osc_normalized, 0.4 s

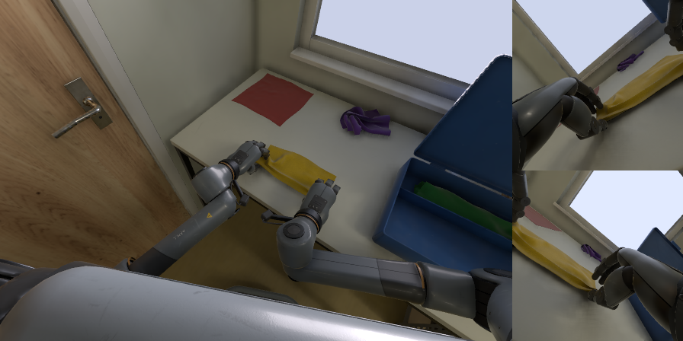R 444 -114 828, 50 -24 -83, 75 -37 55, 21, tips 17 28 123, 25 66 125, 6 66 125, -14 66 121. L 535 71 828, 49 -24 -84, -75 38 -54, 22, tips 17 -28 123, 25 -66 124, 6 -66 124, -14 -65 121. Base. Head 10 56. Camera 120 12 1396, 55 10 -83, 17 -99 0

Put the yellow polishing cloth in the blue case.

[-0.011, 0.003, 0.009, 0.000, 0.000, 0.000, 0.50, 0.000, 0.013, -0.001, -0.005, -0.009, 0.001, 0.000, 0.000, 0.000, 0.000, 0.000, 0.000, -0.013, 0.007, 0.009, 0.000, -0.004, -0.014, 0.49, 0.001, -0.006, -0.001, 0.001, 0.007, 0.001, 0.000, 0.006, -0.001, 0.000, 0.000, 0.000, 0.000, 0.000, 0.000, 0.000, 0.000]
